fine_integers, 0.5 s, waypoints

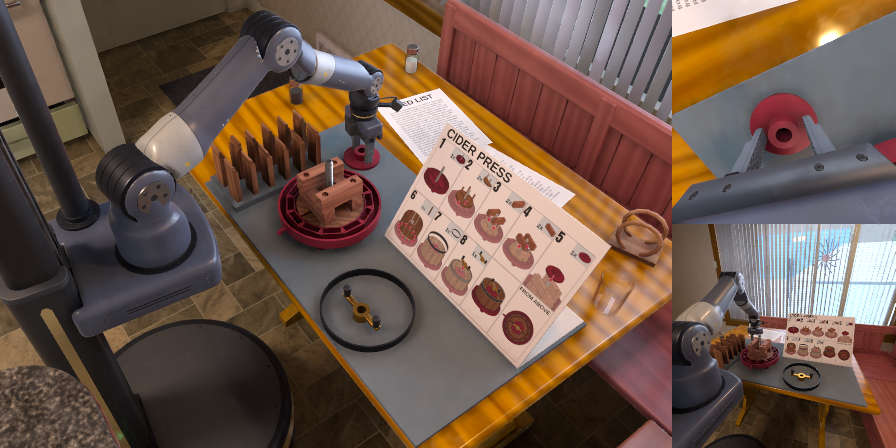R 639 159 782, 0 0 -100, 0 -100 0, 54. Base. Camera -15 -916 1862, 32 60 -73, 88 -48 0
63877,15882,78243,31399,17,-59,5426,0,0,0

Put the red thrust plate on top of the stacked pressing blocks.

63812,15914,78176,31400,15,-60,3212,-21,4,-3
